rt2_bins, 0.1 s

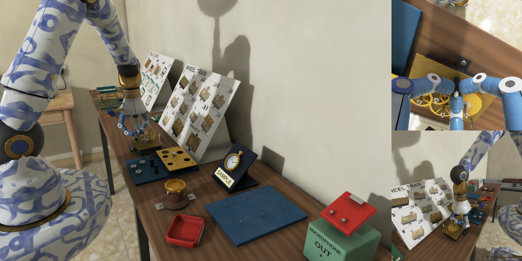R 367 289 915, 0 -1 -100, 6 100 -1, 7, tips 0 -12 132, 10 6 132, -10 5 132. Base. Camera 189 -604 1303, 39 84 -38, 90 -43 -1

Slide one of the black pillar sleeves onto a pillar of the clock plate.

0 128 128 126 128 128 128 255 128 128 128 128 128 128 128 128 128 128 128 128
